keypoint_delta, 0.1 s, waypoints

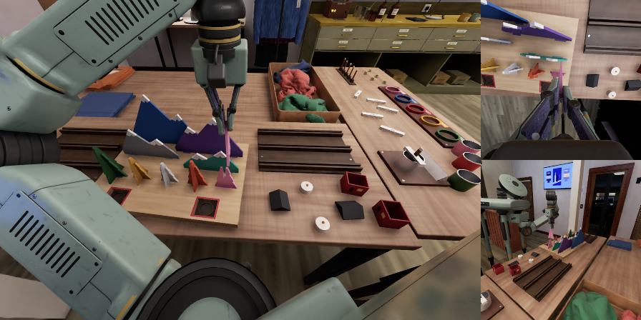R -31 219 315, 0 100 1, 100 0 -1, 5. Base. Camera 1309, 0 73 68, 100 0 0

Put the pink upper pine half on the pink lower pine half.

R489516482505500501495500497 B500500500
